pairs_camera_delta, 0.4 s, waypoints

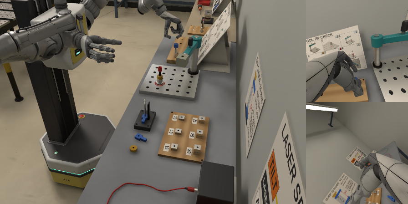R -139 -202 996, 99 9 -7, -11 53 -84, 104, tips 9 -10 133, 25 112 135, 7 113 135, -11 113 131. L 113 -352 1506, 3 96 28, -100 3 3, 14, tips 16 -29 122, 18 -72 124, 7 -47 80, -11 -43 72. Base. Camera 1621, 0 -80 -60

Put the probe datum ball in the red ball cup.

R: position x=+0 y=+0 z=+0 rotation rx=+0.0 ry=+0.0 rz=+0.1 | L: position x=+21 y=-11 z=+80 rotation rx=-4.2 ry=-10.5 rz=-6.8 grip=-1 thumb thumb_x=+0 thumb_y=+0 thumb_z=+0 index index_x=+0 index_y=+0 index_z=-1 middle middle_x=+0 middle_y=+0 middle_z=+0 ring ring_x=+0 ring_y=+0 ring_z=-1
